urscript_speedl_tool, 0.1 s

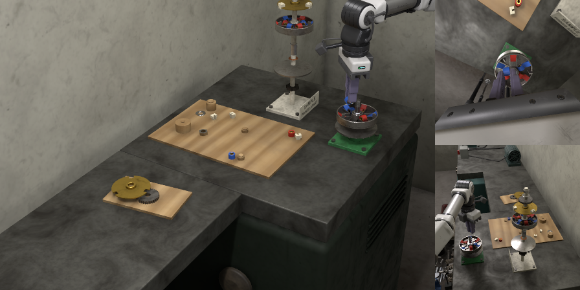R 320 847 1601, -1 100 1, -15 -1 99, 13. Base. Camera 1856, -2 52 85, 100 3 0

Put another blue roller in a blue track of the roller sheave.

speedl(in_tool([-0.149, 0.032, 0.066, 0.02, -0.02, 0.53]), a=5)
rq_move(231)
set_base([0.000, 0.000, 0.00])
